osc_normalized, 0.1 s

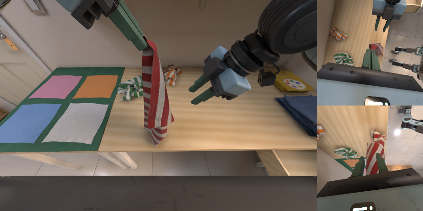R 412 -109 1077, 16 42 -89, -98 -3 -18, 34. L 419 36 1221, 22 -49 -84, -97 0 -25, 2. Base. Head 0 52. Camera 189 0 1305, 62 0 -78, 0 -100 0

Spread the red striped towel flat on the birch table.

[-0.003, -0.051, 0.045, -0.001, -0.028, 0.053, 0.19, 0.000, 0.000, 0.000, 0.000, 0.000, 0.000, 0.95, 0.000, 0.000, 0.000, 0.000, 0.000]
